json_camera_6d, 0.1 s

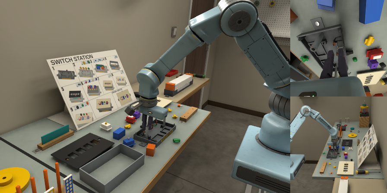R 1 111 839, -10 93 36, -85 -26 45, 12. Camera 437, 5 -94 -34
{"arm": {"position": [0.001, 0.111, 0.839], "rotation": [-0.515, 0.265, -0.815, -0.852, -0.265, 0.452], "gripper": 0.012}}

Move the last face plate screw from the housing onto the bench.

{"arm": {"position": [0.001, 0.118, 0.842], "rotation": [-0.516, 0.266, -0.815, -0.851, -0.265, 0.452], "gripper": 0.012}}
